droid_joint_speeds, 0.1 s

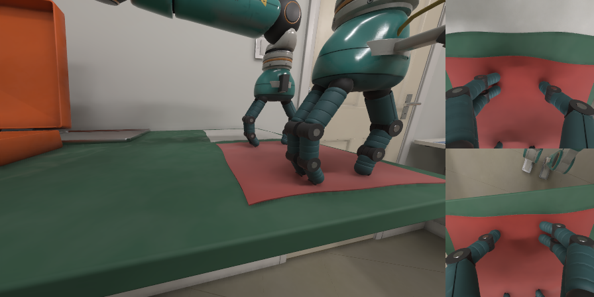R joints 119 60 -82 125 101 -81 -21, 387 -85 917, 1 1 -100, -37 93 1, 62, tips 0 -40 146, 12 39 146, -12 39 146. L joints 124 31 -88 70 -75 84 -5, 554 -21 917, 0 2 -100, 36 -93 -1, 61, tips 0 40 145, 12 -39 146, -12 -39 146. Torso joints 404. Base. Head 12 14. Camera 190 19 982, 95 19 -25, 20 -98 0

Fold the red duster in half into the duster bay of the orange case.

[-0.01, -0.01, -0.01, 0.00, -0.02, 0.01, 0.01, 0.60, 0.000, 0.092, 0.000, 0.000, -0.085, -0.002, 0.000, -0.089, -0.004, -0.01, 0.00, -0.01, 0.00, -0.01, -0.01, 0.00, 0.60, 0.000, -0.087, -0.003, 0.000, 0.083, 0.000, 0.000, 0.083, 0.000, -0.001, 0.000, 0.000, 0.00, 0.00, 0.00]
